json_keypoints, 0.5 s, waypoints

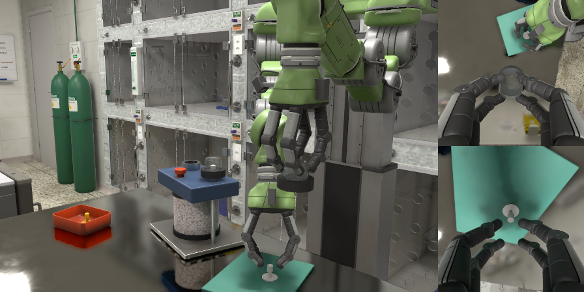R 593 230 952, 26 22 -94, -64 77 0, 24, tips 18 -20 146, 18 19 146, -18 19 146, -18 -19 146. L 648 323 1167, 0 0 -100, -100 2 0, 17, tips 18 16 145, 18 -17 145, -18 -16 145, -18 15 145. Base. Camera 1164 696 1315, -67 -72 -19, -73 68 0
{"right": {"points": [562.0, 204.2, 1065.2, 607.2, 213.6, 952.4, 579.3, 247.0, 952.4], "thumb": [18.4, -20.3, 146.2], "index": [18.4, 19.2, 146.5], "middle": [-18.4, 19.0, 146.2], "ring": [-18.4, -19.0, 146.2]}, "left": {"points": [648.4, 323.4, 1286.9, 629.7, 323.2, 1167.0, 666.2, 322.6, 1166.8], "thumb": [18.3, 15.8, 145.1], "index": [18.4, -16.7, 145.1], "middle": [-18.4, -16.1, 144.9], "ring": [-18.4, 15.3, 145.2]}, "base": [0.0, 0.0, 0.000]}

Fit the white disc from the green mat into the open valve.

{"right": {"points": [561.0, 204.1, 1051.7, 602.8, 218.5, 939.1, 582.8, 242.3, 939.0], "thumb": [18.4, -13.9, 146.8], "index": [18.4, 12.0, 146.8], "middle": [-18.4, 12.8, 146.5], "ring": [-18.4, -12.8, 146.5]}, "left": {"points": [648.6, 323.2, 1287.0, 637.4, 322.9, 1167.0, 658.8, 322.5, 1167.0], "thumb": [18.0, 8.8, 142.9], "index": [20.4, -4.6, 140.9], "middle": [-16.4, -6.9, 141.8], "ring": [-16.4, 5.2, 141.1]}}
